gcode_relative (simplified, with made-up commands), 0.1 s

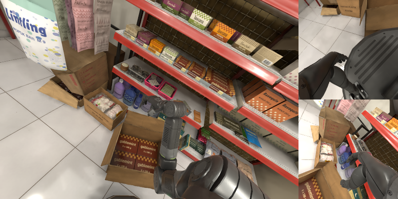R 449 -458 564, 13 -7 -99, 94 -32 14, 59, tips 15 10 124, 24 84 125, 6 84 125, -10 40 66, -21 39 59. L 170 131 304, -35 -13 -93, -91 28 31, 96, tips 15 12 123, 21 -106 124, 4 -106 125, -13 -107 122, -28 -104 102. Base. Head -48 29. Camera 287 -69 1048, 30 -65 -70, -66 -67 34

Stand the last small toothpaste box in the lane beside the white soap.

T1 G91 G1 X-0.1 Y0.1 Z-1.4 A0.0 B0.0 C0.0 S59.4
